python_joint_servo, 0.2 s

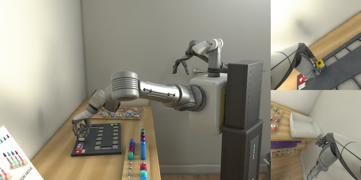R joints 42 82 -2 122 81 -98 44, 547 -423 1061, 0 0 -100, 100 0 0, 104, tips 9 -10 133, 25 112 135, 7 113 135, -11 113 131. L joints 59 110 -78 132 51 -65 101, 492 552 850, 0 0 -100, -68 -73 0, 10, tips 16 -33 133, 17 -70 135, 7 -49 68, -11 -47 60. Torso joints 552. Base. Camera -594 1269 1349, 68 -70 -20, -72 -69 -2
right.servo_j([0.737, 1.433, -0.035, 2.136, 1.421, -1.704, 0.767])
right.gripper.move(0.104)
right.move_thumb(0.009, -0.010, 0.133)
right.move_index(0.025, 0.112, 0.135)
right.move_middle(0.007, 0.113, 0.135)
right.move_ring(-0.011, 0.113, 0.131)
left.servo_j([1.024, 1.922, -1.370, 2.306, 0.889, -1.136, 1.767])
left.gripper.move(0.010)
left.move_thumb(0.016, -0.033, 0.133)
left.move_index(0.017, -0.070, 0.135)
left.move_middle(0.007, -0.049, 0.068)
left.move_ring(-0.011, -0.047, 0.060)
torso.move(0.552)
base.move(0.000, 0.000, 0.000)

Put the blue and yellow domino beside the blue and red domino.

left.servo_j([0.997, 1.935, -1.387, 2.294, 0.859, -1.096, 1.776])
left.gripper.move(0.000)
left.move_thumb(0.016, -0.046, 0.130)
left.move_index(0.019, -0.056, 0.131)
left.move_middle(0.007, -0.048, 0.068)
left.move_ring(-0.011, -0.046, 0.061)
base.move(0.000, 0.000, 0.001)
